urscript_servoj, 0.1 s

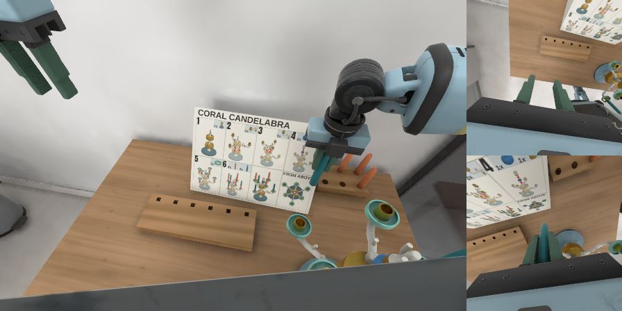R joints 116 51 -106 114 -86 81 -100, 427 -244 271, -1 -1 -100, -32 -95 1, 17. L joints 136 45 -93 100 -65 105 39, 430 235 501, 0 0 -100, -31 -95 0, 37. Torso joints 488. Base. Camera 130 -6 668, 65 -5 -75, -8 -100 0
servoj([2.0265, 0.8930, -1.8531, 1.9876, -1.5053, 1.4197, -1.7412]) # right
rq_move(215) # right
servoj([2.3666, 0.7914, -1.6235, 1.7437, -1.1297, 1.8285, 0.6806]) # left
rq_move(169) # left
set_torso([0.488])
set_base([0.000, 0.000, 0.0000])

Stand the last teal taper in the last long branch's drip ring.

servoj([2.0313, 0.8987, -1.8522, 2.0042, -1.5071, 1.4218, -1.7302]) # right
rq_move(225) # right
servoj([2.3720, 0.8013, -1.6203, 1.7601, -1.1254, 1.8290, 0.6889]) # left
set_base([-0.006, 0.001, 0.0000])
